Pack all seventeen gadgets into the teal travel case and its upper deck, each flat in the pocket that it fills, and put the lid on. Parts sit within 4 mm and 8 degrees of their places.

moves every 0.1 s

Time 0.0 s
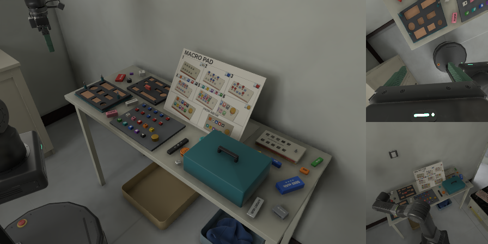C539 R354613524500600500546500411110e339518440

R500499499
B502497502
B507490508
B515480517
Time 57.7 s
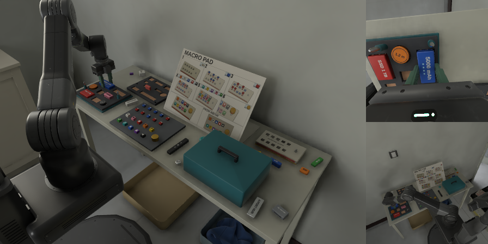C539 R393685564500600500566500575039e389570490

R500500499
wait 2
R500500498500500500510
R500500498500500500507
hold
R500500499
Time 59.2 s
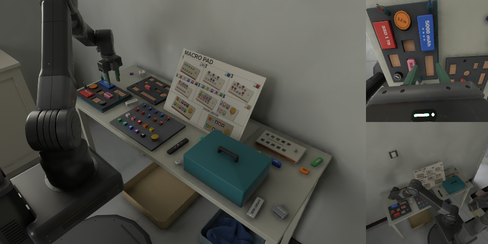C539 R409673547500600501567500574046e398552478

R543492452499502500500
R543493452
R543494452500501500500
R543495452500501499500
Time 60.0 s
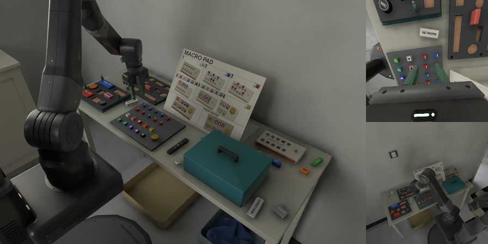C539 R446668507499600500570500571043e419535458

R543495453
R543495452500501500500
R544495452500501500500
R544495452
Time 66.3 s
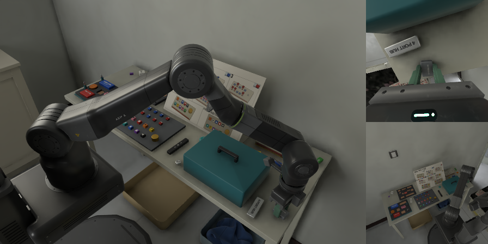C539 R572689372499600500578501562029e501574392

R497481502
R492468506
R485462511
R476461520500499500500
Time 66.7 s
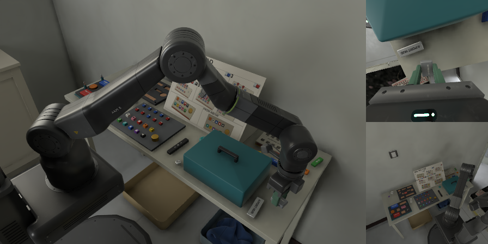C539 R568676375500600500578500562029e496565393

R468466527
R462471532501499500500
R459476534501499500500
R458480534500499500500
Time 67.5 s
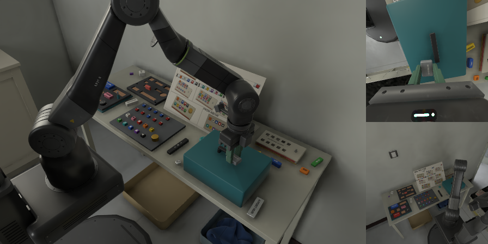C539 R534660405501600500576500565029e469537408

R456499537
R456501536
R456502536501499500500
R456503537
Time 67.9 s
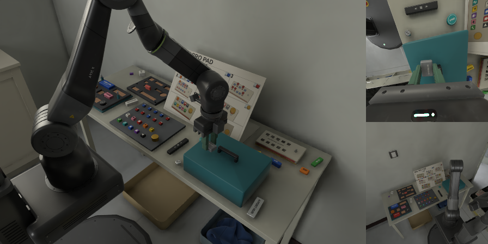C539 R516661420501600500575500566029e458531415

R456503537500499501500
R456504537500499501500
R457505536501498500500
R457504536
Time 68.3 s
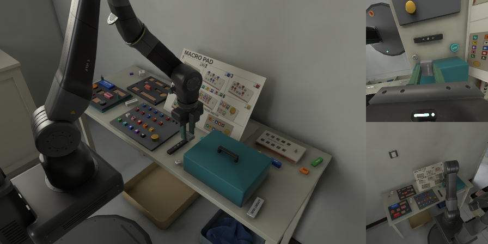C539 R497663436501600500574500568029e448528423

R457504537
R456505537500499501500
R457505537
R457505537501499500500
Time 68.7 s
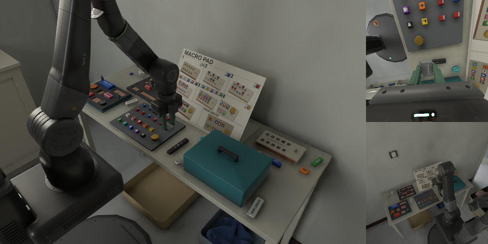C539 R479665452500600499573500568029e439526431

R457505537501499500500
R457505536
R457505536500498501500
R457505537
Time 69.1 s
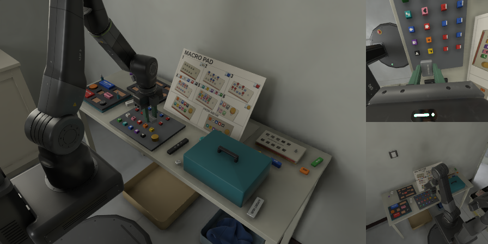C539 R460667467501600499571500570029e429526439

R457505538
R457504537501499501500
R457504537
R458505537501499501500
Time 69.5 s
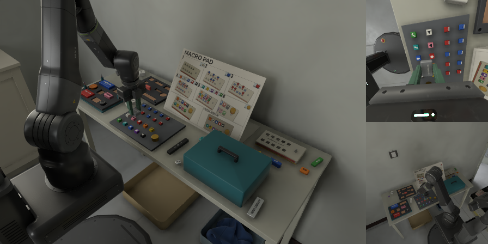C539 R442670483500600500571500571029e418528447

R458505538501499500500
R457505537500498500500
R457505537
R458505537501499501500
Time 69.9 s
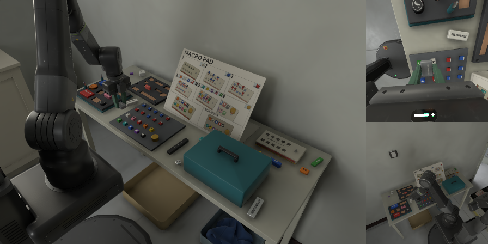C539 R424672498501600499569500572029e407532455

R458505538501499501500
R458505537
R457505537500499501500
R458505536
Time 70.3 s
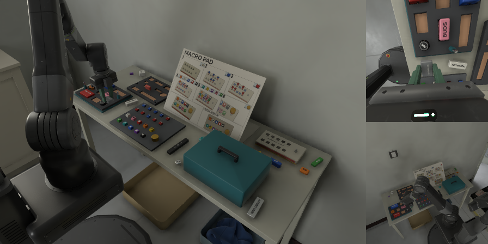C539 R405674514500600499568500573029e397538463

R460505534501499500500
R464505530501499500500
R469506526
R476507521500499501500
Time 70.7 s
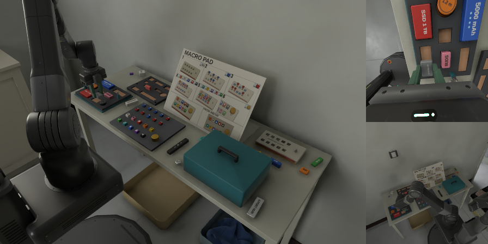C539 R390677527500600500567500574029e388544469

R482507515
R489506509
R495505504
R498503501
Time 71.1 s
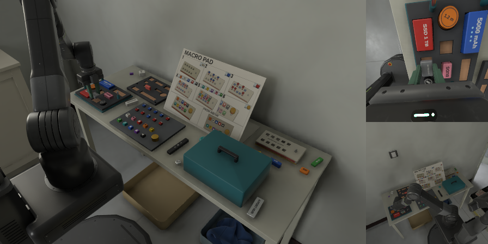C539 R386680531500600500567500574029e385549473

hold
hold
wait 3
R502499498
hold
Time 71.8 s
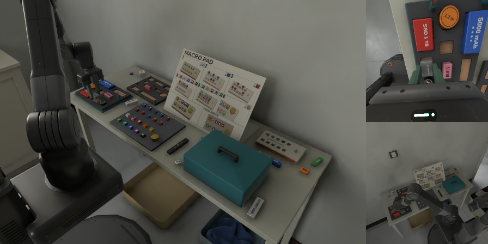C539 R387680530500600500567500574029e385549473

hold
hold
R500505499
R500510499500499500500
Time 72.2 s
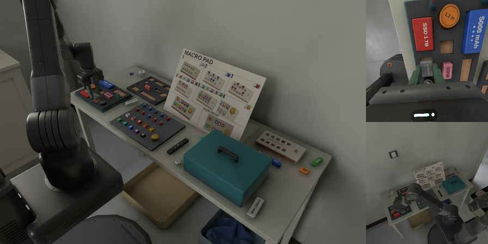C539 R387682530500600500567500574029e385549473

R500510499
R500507499
R501505498
R501504499
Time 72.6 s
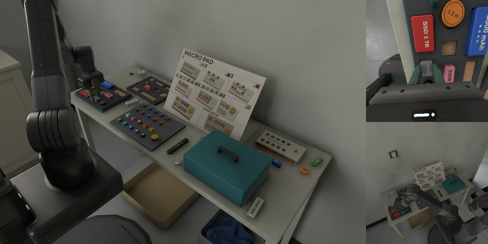C539 R387685530500600500566500575029e384551475

R500502499
R500501499
hold
hold
R500499499500500500500
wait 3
R500499499500500500510
R500499499500500500507
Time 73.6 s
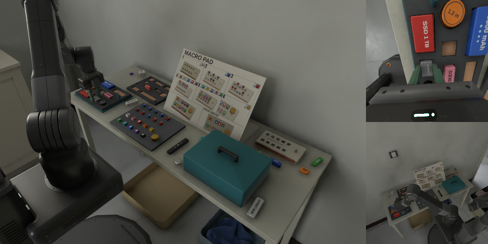C539 R387685530500600500566500575029e384552476

hold
hold
R501497498
R503490496
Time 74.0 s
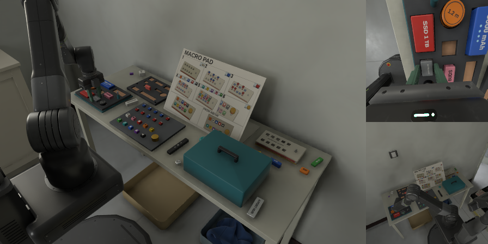C539 R387685530500600500566500575036e384551475

R509484491
R519480482
R529480473500499500540
R536484466500499500540
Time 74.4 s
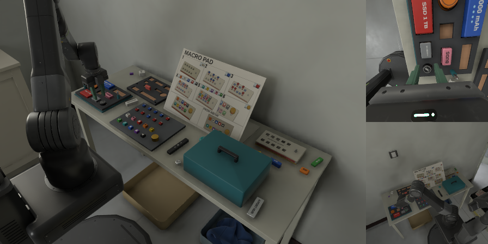C539 R396677522500600500566500575036e389544469

R539489462500500500540
R540492461500500500540
R541493461500499499529
R541494461
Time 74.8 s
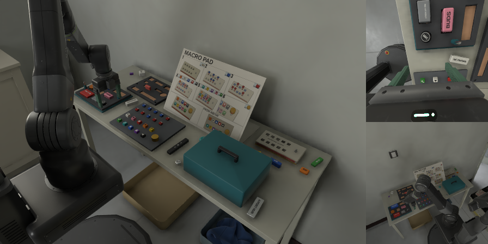C539 R413674505500600500565500576094e399536461

R541495461500499500500
R541495461
R541494462
R540494462499499499500
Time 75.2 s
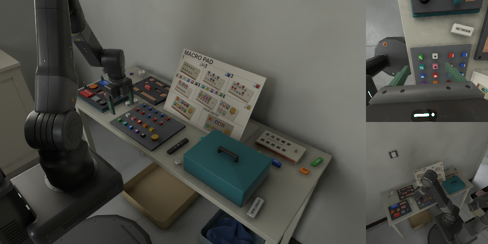C539 R431671489499600500565500576094e409531453

R541494461
R541494461500499499500
R541495461
R541495461
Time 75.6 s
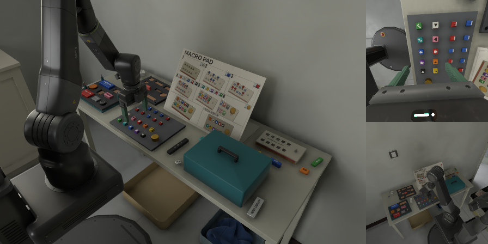C539 R448669473500600500564500577094e420527445

R541495462
R541494462500499500500
R541494461
R541495461499499499500
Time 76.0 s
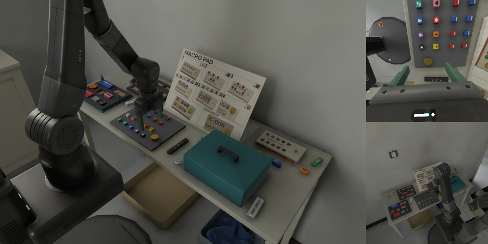C539 R466667457499600501563500578094e430525436

R541495462
R541494462499499499500
R541494462
R541494462
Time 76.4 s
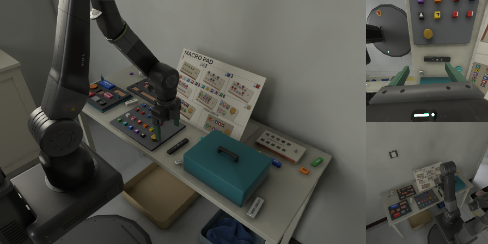C539 R483665440499600500562500579094e439525427

R542495462500499499500
R542495462
R541495462
R541494462499499500500
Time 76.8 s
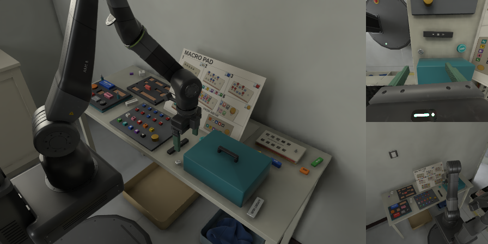C539 R501663424500600501561500579094e449527419

R541495462
R542495462
R541496462
R541497462499499499500
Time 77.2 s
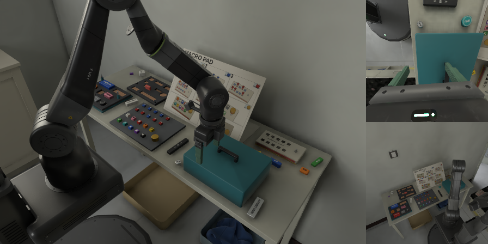C539 R519661408499600501560500580094e459530411

R541498462
R540500462
R539502462500499499500
R539505462
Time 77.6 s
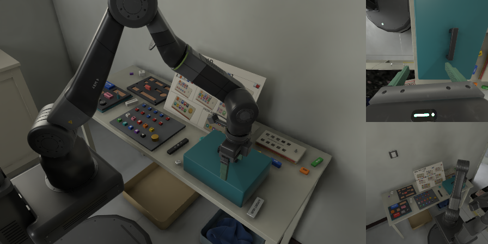C539 R536662392500600501559500581094e470537403

R539508463
R537514465
R532520470499499500500
R523526478
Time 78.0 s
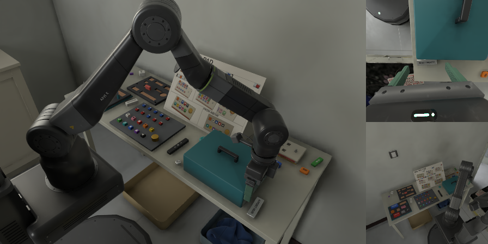C539 R552669378499600500558500581094e482548396

R514528487
R506526494500500499500
R501521498
R499514500
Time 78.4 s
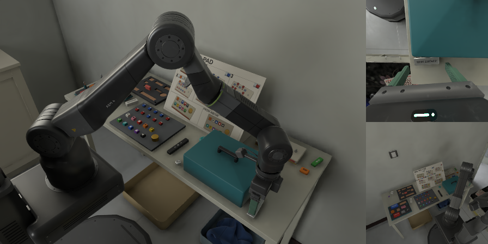C539 R554680375500600500558500581094e490556394

R498508500
hold
hold
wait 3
R498499501
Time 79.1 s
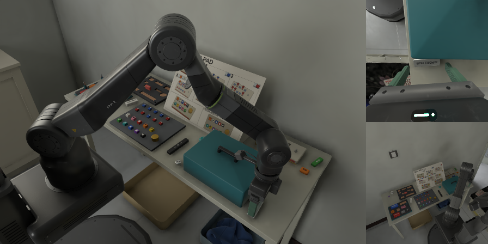C539 R554681375500600500558500581094e490558394

hold
R498499501
hold
hold
R498506500500501500500
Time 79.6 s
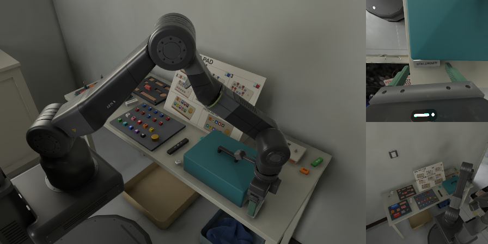C539 R554681375500600500558500581094e490557394

R498513500
R498515500500501500500
R499512500
R499509500
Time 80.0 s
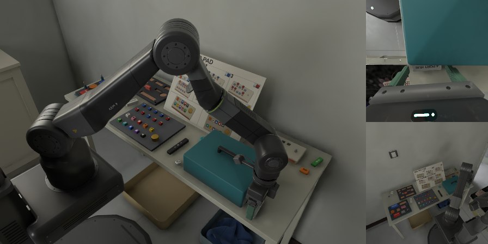C539 R554687375500600500559500580094e493561394

R499506500
hold
hold
R499499500500500500460
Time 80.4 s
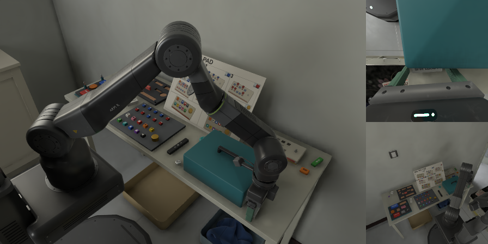C539 R554689375500600500559500580094e493562394

R499500500500500500460
R499500500500500500460
R499499500500500499460
R499499500500500499490
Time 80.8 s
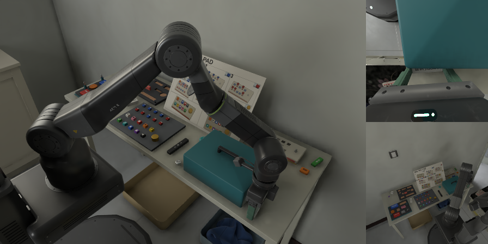C539 R554689375500600500559500580079e493562394

R499499500500500500490
R499499500500500500490
hold
hold
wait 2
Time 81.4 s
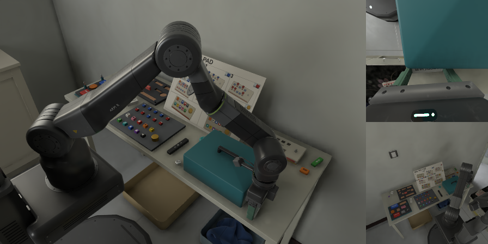C539 R554689375500600500559500580079e493562394

R498491500
R498480500
R499467500
R498458501
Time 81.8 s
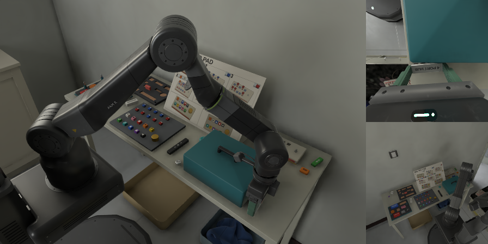C539 R554682375500600500559500580079e490557394

R494454506500498500500
R487457514500496500500
R478466526500494500500
R470476535500492501500
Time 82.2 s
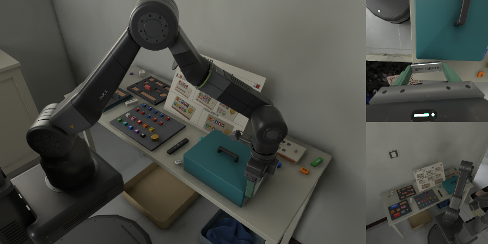C539 R549664381501600500555500583079e479545397

R466485541500490501500
R464490543500489500500
R463494544501489500500
R463496543501489500500
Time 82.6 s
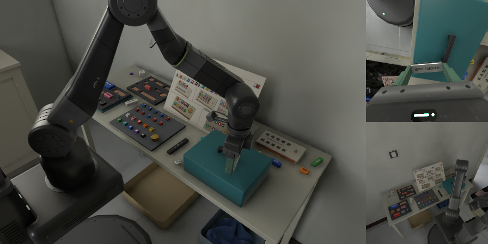C539 R534660400500600500541500591079e468536406

R464499543500489501500
R464501544500489501500
R463502544500490500500
R463502543501490500500
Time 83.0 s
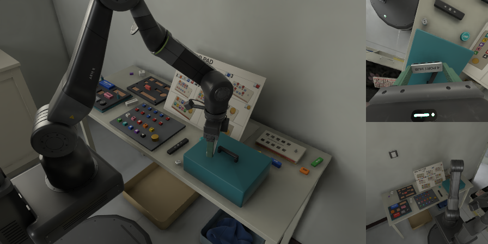C539 R519660418500600499527501596079e458531415

R463503543501489500500
R464504543501489500500
R464505544500489500500
R464505544500489500500
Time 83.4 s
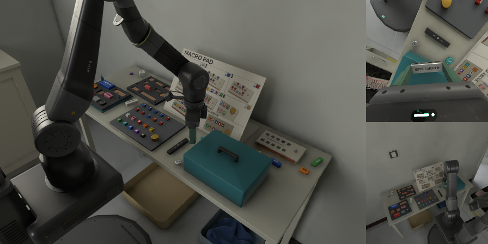C539 R503662437500600499510500599079e450529424

R464505543501490501500
R464505543501490501500
R464505543501489500500
R464505544501489500500
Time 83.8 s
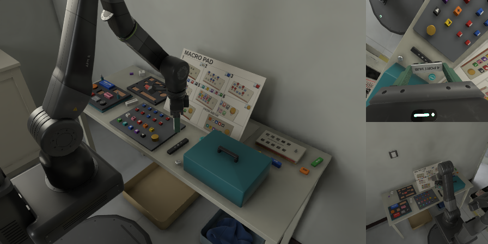C539 R488665455500600500495500600079e442528433

R464505543500489500500
R464505543500489501500
R464505543501489501500
R465505543501490500500
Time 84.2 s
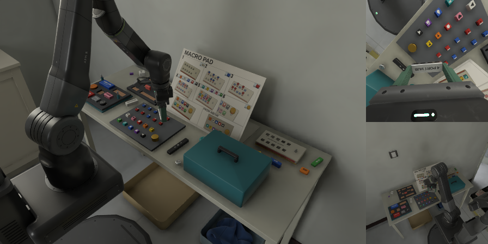C539 R472667474500600499478501598079e434530443

R465505544501490500500
R465505544501489500500
R464505543500489501500
R464505543500489501500
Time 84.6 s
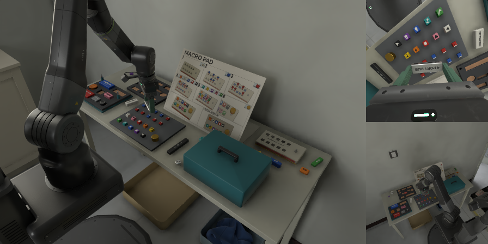C539 R457669492500600499463501593079e425533453

R465505543501489500500
R465505544501490500500
R465505543500490501500
R465505543500489501500
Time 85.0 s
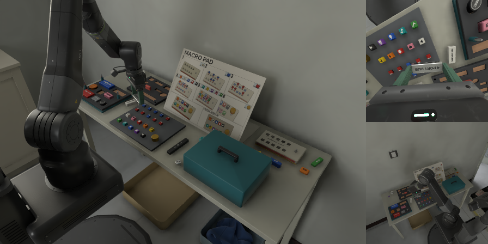C539 R442672511500600499449501586079e416538463

R465505543501489500500
R465505542501489500500
R465505541501490501500
R467505540501490501500
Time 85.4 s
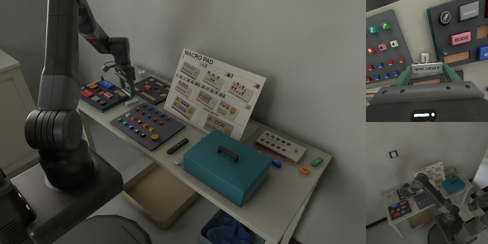C539 R427674530500600499436501577079e408546472

R470505536501491500500
R474506530500492500500
R480507524500494500500
R485507518501496500500
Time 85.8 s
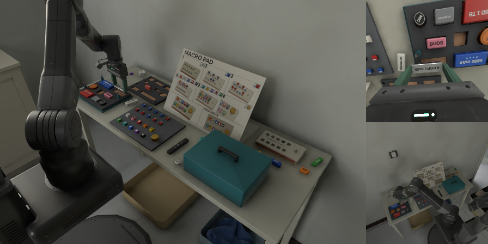C539 R415678543500600499427501569079e401553479

R491506510501497501500
R496505504
R499502501
R499500500
